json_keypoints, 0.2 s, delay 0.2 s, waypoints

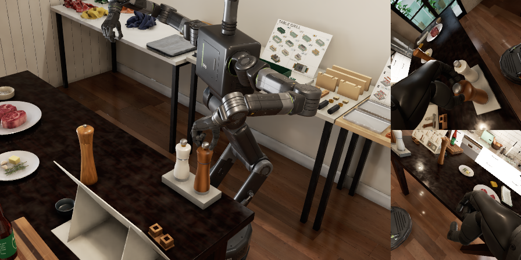R 371 -399 302, -16 19 -97, 76 64 0, 15, tips 17 26 107, 18 68 107, 6 44 74, -10 40 66, -21 39 60. L 320 472 236, 0 0 -100, -46 89 0, 32, tips 15 -23 124, 24 -70 126, 6 -70 125, -10 -40 66, -22 -39 59. Base. Camera 941 1566 1056, -40 -76 -52, -90 43 7
{"right": {"points": [390.4, -422.4, 418.3, 357.6, -410.4, 302.2, 384.5, -387.7, 302.2], "thumb": [17.1, 25.7, 106.8], "index": [17.6, 68.0, 107.4], "middle": [6.4, 43.7, 74.0], "ring": [-9.7, 40.3, 66.2], "little": [-21.5, 39.3, 59.8]}, "left": {"points": [319.4, 472.4, 355.8, 308.2, 495.4, 235.7, 331.8, 449.4, 235.9], "thumb": [15.3, -23.3, 124.4], "index": [23.9, -70.0, 125.7], "middle": [5.9, -69.9, 124.9], "ring": [-10.0, -40.2, 65.6], "little": [-21.8, -38.9, 59.1]}, "base": [0.0, 0.0, 0.000]}

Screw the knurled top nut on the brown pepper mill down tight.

{"right": {"points": [390.4, -422.9, 418.2, 357.5, -410.8, 302.1, 384.5, -388.0, 302.2], "thumb": [17.2, 25.7, 106.9], "index": [17.6, 68.1, 107.4], "middle": [6.4, 43.8, 73.8], "ring": [-9.6, 40.3, 66.3], "little": [-21.2, 39.4, 59.4]}, "left": {"points": [318.3, 471.9, 357.2, 296.3, 484.1, 237.1, 341.5, 459.7, 237.3], "thumb": [15.5, -23.0, 124.4], "index": [24.0, -69.8, 125.7], "middle": [5.9, -69.7, 124.9], "ring": [-10.0, -40.2, 65.7], "little": [-21.2, -39.1, 58.8]}, "base": [-0.2, -0.1, 0.000]}
